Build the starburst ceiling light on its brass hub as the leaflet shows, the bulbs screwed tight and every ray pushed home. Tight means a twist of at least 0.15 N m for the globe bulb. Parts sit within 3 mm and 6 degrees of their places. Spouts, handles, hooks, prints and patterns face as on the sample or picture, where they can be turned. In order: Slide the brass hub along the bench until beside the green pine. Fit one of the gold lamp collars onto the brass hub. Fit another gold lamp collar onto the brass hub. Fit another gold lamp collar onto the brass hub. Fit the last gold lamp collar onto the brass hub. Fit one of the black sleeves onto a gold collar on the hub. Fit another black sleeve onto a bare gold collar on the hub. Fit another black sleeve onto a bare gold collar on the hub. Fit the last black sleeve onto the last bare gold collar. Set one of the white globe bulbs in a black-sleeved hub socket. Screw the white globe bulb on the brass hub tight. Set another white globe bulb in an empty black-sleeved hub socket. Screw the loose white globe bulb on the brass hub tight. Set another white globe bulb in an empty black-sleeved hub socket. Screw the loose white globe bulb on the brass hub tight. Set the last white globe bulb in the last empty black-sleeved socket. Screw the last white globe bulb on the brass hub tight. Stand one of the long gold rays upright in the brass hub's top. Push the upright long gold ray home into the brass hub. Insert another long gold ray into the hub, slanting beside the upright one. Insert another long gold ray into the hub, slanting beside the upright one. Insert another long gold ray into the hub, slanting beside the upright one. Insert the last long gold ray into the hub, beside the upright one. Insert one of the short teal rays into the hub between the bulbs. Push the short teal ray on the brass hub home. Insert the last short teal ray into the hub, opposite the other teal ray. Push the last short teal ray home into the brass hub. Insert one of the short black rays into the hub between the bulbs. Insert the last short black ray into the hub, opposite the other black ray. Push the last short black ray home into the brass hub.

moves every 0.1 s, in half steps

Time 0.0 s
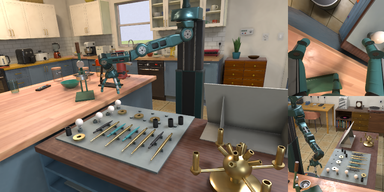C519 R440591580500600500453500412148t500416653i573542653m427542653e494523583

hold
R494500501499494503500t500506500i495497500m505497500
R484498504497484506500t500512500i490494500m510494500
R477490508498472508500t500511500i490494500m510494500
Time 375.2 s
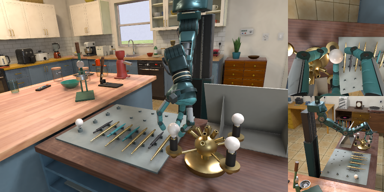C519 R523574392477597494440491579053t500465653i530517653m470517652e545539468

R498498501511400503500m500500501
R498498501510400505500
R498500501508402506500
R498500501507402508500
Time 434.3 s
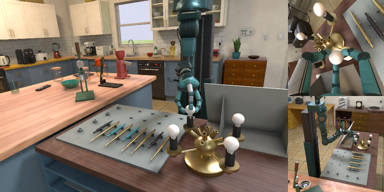C519 R546574432496577436505564577037t500474653i523513652m476514652e566579533

Rt500510496m512493495
Rt500505498i495497498m505497498
Rt500499500i501500500m499500500
hold
Rt500499500i501501500m499501500
R500500500500496500500t500498500i502501500m498501500
R497502499502476499500t500497500i503502500m497502500
R496504499502456499500t500492500i506503500m495503500
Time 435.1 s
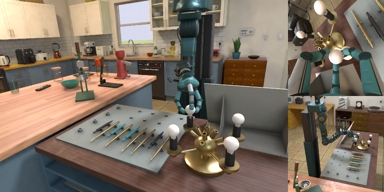C519 R547574432500577437500563577043t500471653i526515652m473515652e565579532

R493502498500444500500t500494500i504502500m497502500
R492500496499430498500m498501500
R494498496499416498500
R494498496497408499500
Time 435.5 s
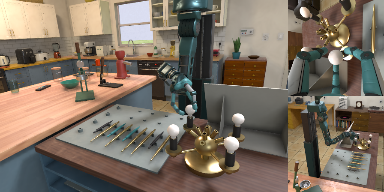C519 R546575431530577444463563568052t500465653i530517652m470517652e555577520

R494498494499406498500
R494498494500406500500
R496498493500408500500
R499498496500436500500
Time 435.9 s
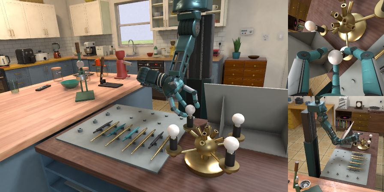C519 R545575431556577470432564535053t500465653i530517652m470517652e537565499

R502498499502472499500
hold
hold
hold
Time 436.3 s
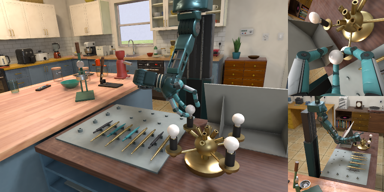C519 R546574431562577483426564520053t500465653i530517652m470517652e535561495

hold
R499502498
R499502498
hold
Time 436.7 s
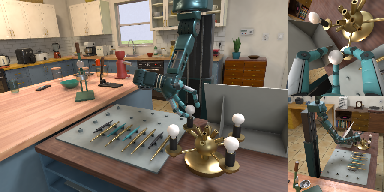C519 R546574431562577483426564521053t500465653i530517652m470517652e535561495

hold
Rt500503499i499499500m501499500
Rt500506499i496498500m504498500
hold
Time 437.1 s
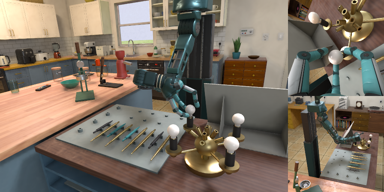C519 R546574431562577483426564521049t500468652i528516652m471517652e535561495

Rt500504500i496498500m504498500
Rt500504500i496498500m504498500
Rt500504500i496498500m504498500
Rt500499500i496498500m504498500
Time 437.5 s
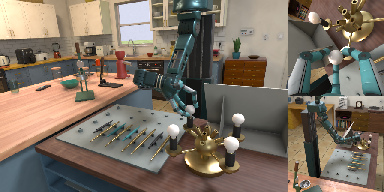C519 R546574431562577483426564521039t500473652i524514652m475514653e535561495

R500502500500508500500i496498500m499500500
R501502502500540500500t500504499i497498499m504498499
R502502508500574500500t500509498i492495496m510494496
R506500511500592500500t500512496i489494494m514492494
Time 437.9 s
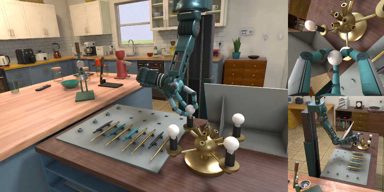C519 R545575431555577467434564540037t500472652i521512652m476514653e541568504

R507500508500598500500t500512496i488493495m515492494
R508500506500596500500
R508500506500592500500
R508500506498580501500
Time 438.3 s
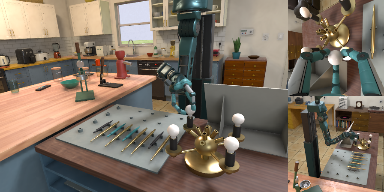C519 R546575431521577440475563573035t500473652i521512652m477513652e559578525

R508500504498566501500
R507500502500558500500
R507498502500546500500
R504498501498524501500
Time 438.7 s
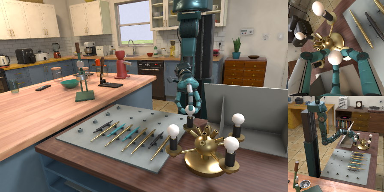C519 R546575432494577437507564577035t500473652i521512652m477513652e566579534

hold
Rt500510496i491495495m512493495
Rt500508497i493496496m510495496
Rt500504498i496498498m505497498
Rt500501500i499500500m501500500
Rt500499500i500500501m499500500
Rt500499500i501500500m499501500
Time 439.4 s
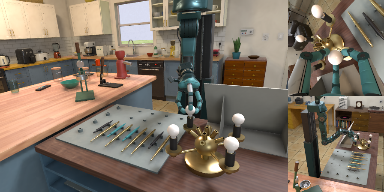C519 R546575432493577436509564576039t500471653i522513653m475515653e566579534

Rt500498500i501501500m499501500
Rt500497500i502501500m498501500
R500500500503488501500t500494500i508504500m495503500
R498500501508464504500
R496498499511446507500i505503500
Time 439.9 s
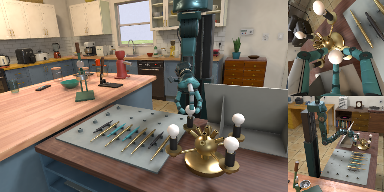C519 R546575432499578438500562578051t500466653i528516653m471517653e565579532

R495496497509430510500
R497498497510418511500
R494496496508408512500
R494496496504404513500
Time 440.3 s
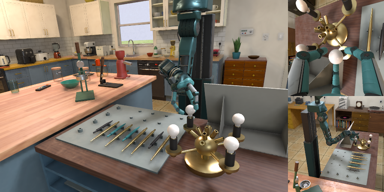C519 R546574432524583450452555568053t500465653i530517653m470518653e553576516

R494496496502404512500
R499498496500406513500
R499498496499426511500
R501498497499462504500
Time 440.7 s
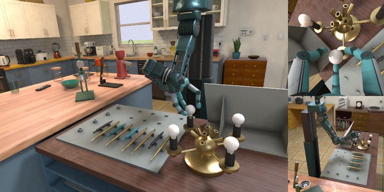C519 R546574431542586472416549524054t500465653i530517653m470518653e540565499

hold
hold
hold
hold
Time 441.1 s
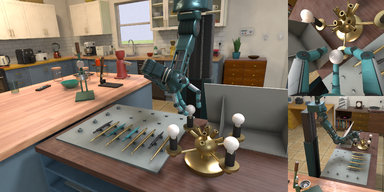C519 R546574431543586474415549520054t500465653i530517653m470518653e539564497

Rt500503500i497498500m503498500
Rt500505500i495497500m505497500
Rt500505500m505497500
R501500502t500505500i495497500m505497500
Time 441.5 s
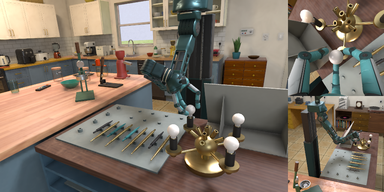C519 R546574431543586474415549520044t500469653i526515653m474515653e539564497

Rt500505500i495497500m505497500
R498500501501502502500t500505500i495497500m505497500
Rt500505500i500500499m501499499
R500500500502506499500t500503499i495497498m505497498
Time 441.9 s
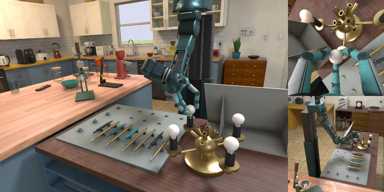C519 R546574431542587473415548521038t500474653i524514653m476514654e540565498

R503502501502536499500t500507497i489494495m511494495
R503502503500572500500t500511495i484491493m516491493
R506502504500590500500m516491493
R508500504500594500500
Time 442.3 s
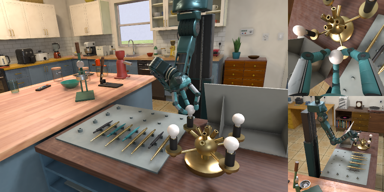C519 R546574431528587459431548555036t500475652i523513652m477513653e548572508

R508500504500592500500
R507502502500590500500
R507500502500584500500
R507500502499578503500
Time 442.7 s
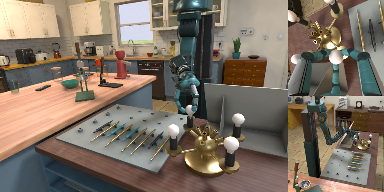C519 R546574431498587451478548585036t500475652i523513652m477513653e561577520

R504500501499562503500
R503500501498534501500
hold
hold
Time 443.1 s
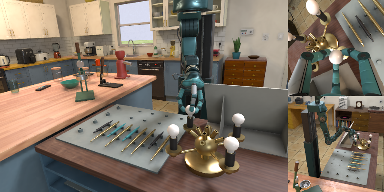C519 R547574431484586452503549587036t500475652i523513652m477513653e565578522

Rt500508497i488494496m512493495
Rt500503499i495498499m505497499
Rt500499500i501500500m499500500
Rt500499500
Rt500499500i501501500m499501500
R500500500502496499500t500498500i502501500m498501500
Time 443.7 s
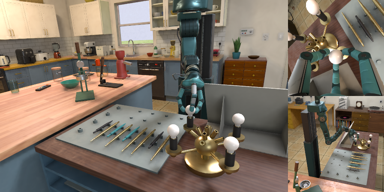C519 R547574432484587453502548588040t500472653i525514653m475514653e565578522

R498500501501472496500t500495500i504503500m495503500
R496502499500446494500t500493500i505503500m494503500
R492502501499434492500t500495500
R491500499501424491500
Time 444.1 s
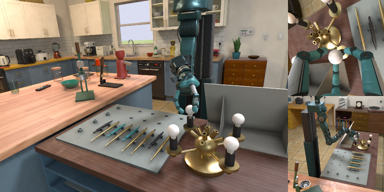C519 R546575432506587451472548583053t500465653i530517653m470517653e560577520

R492498496503412491500
R494498496505402490500
R496498493507396489500
R496496493508400491500
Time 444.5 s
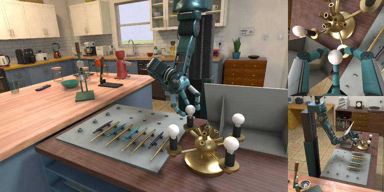C519 R546575431540587472427549547053t500465653i530517653m470518653e544569504

R499496496504436494500
R502498499
R503500503502496499500
hold
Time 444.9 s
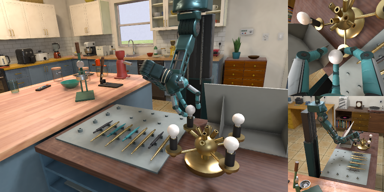C519 R546574431546587482420550533053t500465653i530517653m469518653e538563496

hold
Rt500503500i497498500m504498500
Rt500506500i495497500m506497500
Ri495497500
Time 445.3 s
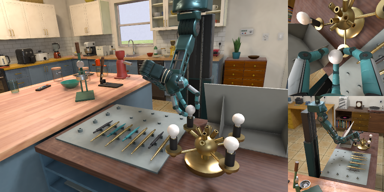C519 R546574431546587482420550533045t500469653i527515653m473515653e538563496

Rt500506500i495497500m506497500
Rt500505500i495497500m506497500
Rt500503500i495497500m506497500
Rt500503499i496498498m504498498
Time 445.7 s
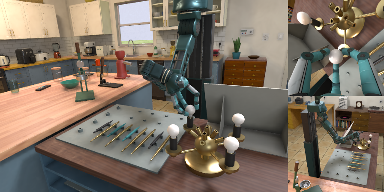C519 R546574431546587482420550533038t500472653i523514654m477513654e538563496

R500500500500508500500t500507497i491495496m509495495
R503502501500548500500t500512495i486492493m514492493
R506502504501588502500t500512495i486492493m515491493
R508502506501608502500i487492494
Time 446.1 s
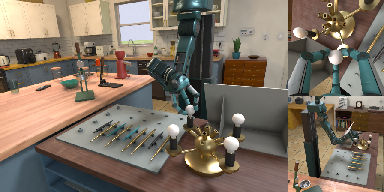C519 R546575431534587465440549563035t500474652i522513652m477513653e544569504

R508502506500610500500
R508500504498598501500
R509500501498586501500
R507500502500576500500
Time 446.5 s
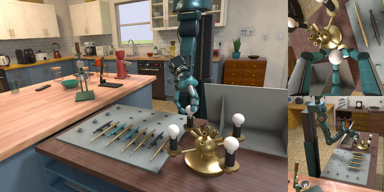C519 R546575432504587451493549587035t500474652i522513652m478513652e559577519

R505500503498550501500
R504500501498520501500
hold
hold
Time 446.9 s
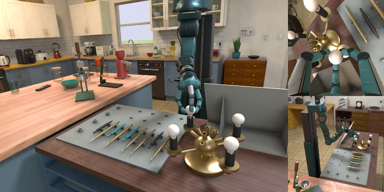C519 R546575432497587450506550587035t500474652i522513652m478513652e563578522

Rt500506498i492495497m508495497
R503498501t500501500i499500500m501499500
Rt500499500i501500500m499500500
Rt500499500i501501500m499501500
Rt500498499i501501499m498501499
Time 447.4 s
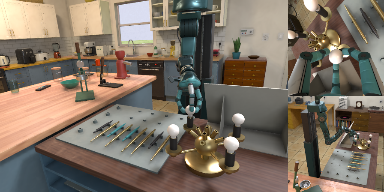C519 R547575432497587451506550587040t500471653i525514653m476514653e563578522

R500500500500494500500t500498500i502501500m498501500
R497502499502470499500t500494500i506503500m494504500
R495502497502442499500i505503500
R493500498500424500500
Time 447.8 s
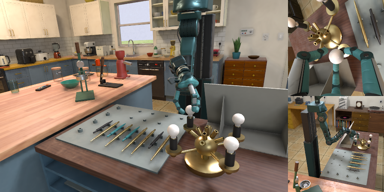C519 R547575432507587452488549587050t500466652i529517653m472516653e560577520

R492500496498410501500
R492498496499398498500
R494496494499390498500
R496496493499390498500
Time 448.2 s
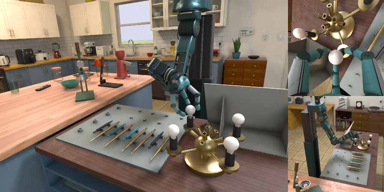C519 R546575431540587472429549550053t500465652i531518653m470517653e545570505

R499496496499426498500
R500498500499470498500
hold
hold
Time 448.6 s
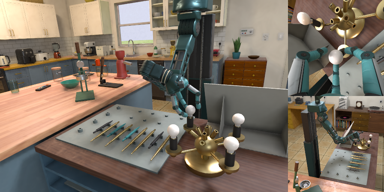C519 R546574431546587481420550532053t500465652i531518653m470517653e539563496

hold
hold
Rt500505500i495497500m505497500
hold
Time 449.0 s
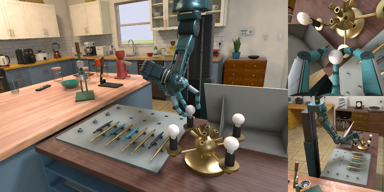C519 R546575431546587481420550533048t500468652i528516653m472516653e539563496

R502500499t500505500i495497500m505497500
Rt500505500i495497500m505497500
Rt500505500i495497500m505497500
Rt500505500i495497500m501500500
Rt500502500i497498499m503498499
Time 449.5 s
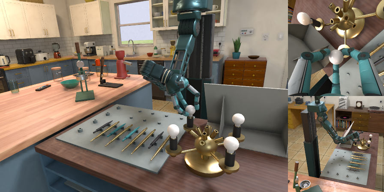C519 R546575431546587481420550533038t500474653i524514653m476514653e539563496

R500500500500508500500t500505497i492495496m509495496
R503502503501546502500t500508497i489494495m513493495
R506502504501588502500m512493495
R506500506500608500500t500508497m512493495
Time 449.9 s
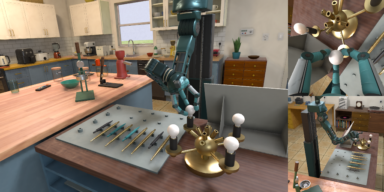C519 R546575431537587468434549557036t500474652i523513652m477513653e545570505

R508500506500610500500t500509497i488493495m514492494
R509500503500598500500t500510496i486492494m515491493
R509500501498586501500
R507500502498576501500
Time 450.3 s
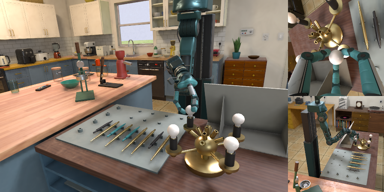C519 R546575431507587452487549586035t500475652i523513652m477513652e560577520

R504498501498550501500
hold
hold
hold
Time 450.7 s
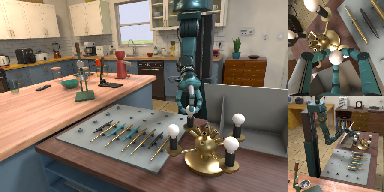C519 R547575431496587451506550587035t500475652i523513652m477513652e563578522

Rt500506498i492496497m508495497
Rt500501500i499500500m501499500
Rt500499500i501500500m499500500
Rt500498500i501501500m499501500
Rt500498500i501501500m499501500
R500500500500496500500t500497500i502501500m498501500
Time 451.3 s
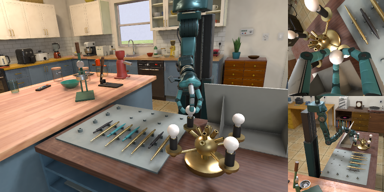C519 R547575431496587450506550587041t500472652i525515653m475514653e563578522

R498502501502470499500t500494500i506503500m495503500
R496502499502442499500t500494500i505503499
R493500498499424498500i503502499
R491500499499410498500
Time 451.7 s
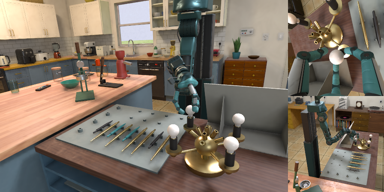C519 R547575431514587453476549584052t500466652i530517652m471517653e557576518

R492500496499396498500
R494498494499388498500
R496496493499390498500
R499496496499426498500
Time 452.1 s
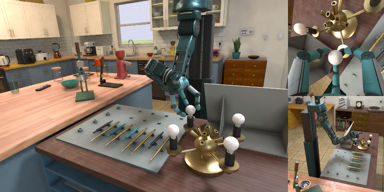C519 R546575431543587476425550543053t500465652i530518652m470517653e541566500

R502498499500470500500
hold
hold
hold
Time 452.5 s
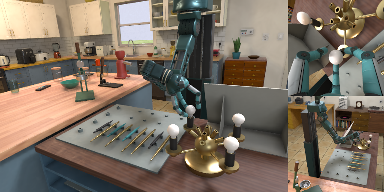C519 R546575431546587481419550532053t500465652i530518652m470517653e539563496

hold
Rt500505500i496498500m505497499
hold
Rt500505500i496498500m505497500
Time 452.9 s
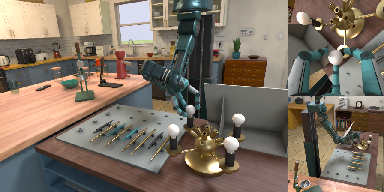C519 R546575431546587481420550533046t500469652i528516652m474515652e539563496

Rt500505500i496498500m504498500
Rt500505500i496498500m504498500
Rt500505500i496498500m501500500
Rt500500499i496498500
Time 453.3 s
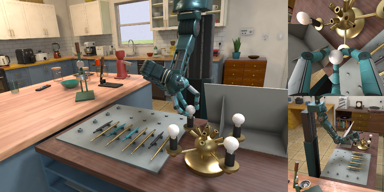C519 R546575431546587481420550533038t500473653i524514652m476514653e539563496

R500500500500508500500t500503499i498499500m504498499
R501502502500546500500t500507497i494496497m510494496
R504502505500588500500t500510497i491495496m512493495
R506502506500608500500m513493495
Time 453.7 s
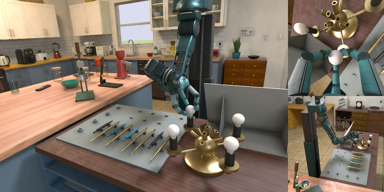C519 R546575431538587468434549557036t500474652i522513652m476514652e544570505

R508502504500610500500t500511496i490494495m514492494
R508500504500598500500t500512496i488493495m515491494
R507500502500586500500
R506500500500576500500
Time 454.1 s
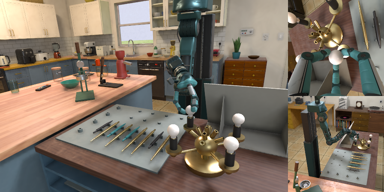C519 R546575431508587452487549586035t500475652i522513652m477513652e559577519

R504500501498550501500
hold
hold
Rt500510497i490494496m512492495
